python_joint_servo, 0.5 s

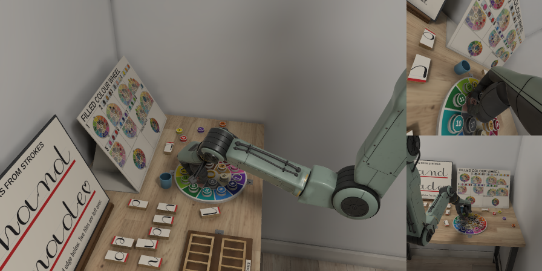R joints -22 3 99 -29 -73 20, 575 96 32, 0 -30 -96, 100 -4 1, 8, tips 17 37 148, 21 73 149, 8 54 76, -14 51 68. Torso joints 712. Base. Camera -24 707 815, 56 -59 -59, -72 -70 2
arm.servo_j([-0.382, 0.057, 1.722, -0.506, -1.275, 0.346])
arm.gripper.move(0.008)
arm.move_thumb(0.017, 0.037, 0.148)
arm.move_index(0.021, 0.073, 0.149)
arm.move_middle(0.008, 0.054, 0.076)
arm.move_ring(-0.014, 0.051, 0.068)
torso.move(0.712)
base.move(0.000, 0.000, 0.000)

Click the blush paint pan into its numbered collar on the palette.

arm.servo_j([-0.376, 0.055, 1.738, -0.497, -1.288, 0.329])
arm.gripper.move(0.000)
arm.move_thumb(0.024, 0.077, 0.130)
arm.move_index(0.029, 0.037, 0.131)
arm.move_ring(-0.013, 0.051, 0.068)
